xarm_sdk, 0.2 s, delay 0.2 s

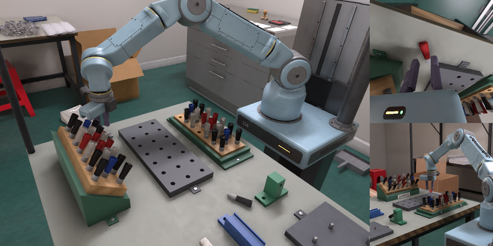R 667 -211 840, 0 0 -100, -88 -48 0, 25. Base. Camera 879 525 1307, -49 -69 -53, -83 56 3
arm.set_servo_cartesian([667.0, -211.4, 840.3, -179.8, -0.1, -61.1])
arm.set_gripper_position(294)
base.move(0.0, 0.0, 0.0)

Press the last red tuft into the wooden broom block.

arm.set_servo_cartesian([666.9, -211.5, 813.1, -179.8, -0.2, -61.1])
base.move(0.0, -0.1, 0.0)
